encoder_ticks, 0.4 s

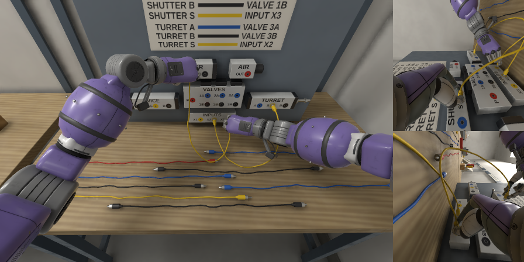R joints 93 37 -103 63 30 20 -11, 684 -130 52, 83 13 -55, -3 98 20, 1, tips 15 35 124, 16 59 126, 7 44 64, -10 42 57. L joints 73 19 -31 88 57 -50 -73, 682 23 251, 83 -12 -55, 1 98 -20, 1, tips 15 -36 124, 16 -59 125, 7 -45 64, -10 -43 57. Torso joints 441. Base. Head 0 45. Camera 164 0 527, 71 0 -70, 0 -100 0
3107,2468,875,2767,2386,2279,1923,1,15,35,124,16,59,126,7,44,64,-10,42,57,2881,2259,1694,3044,2696,1476,1212,1,15,-36,124,16,-59,125,7,-45,64,-10,-43,57,441,0,0,2048,2048,2556

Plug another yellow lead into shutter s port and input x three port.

3112,2454,865,2739,2383,2293,1936,0,16,53,118,19,41,119,7,45,63,-10,43,56,2889,2255,1694,3023,2705,1480,1198,0,16,-50,118,19,-44,120,7,-45,64,-10,-43,57,441,0,0,2048,2048,2556
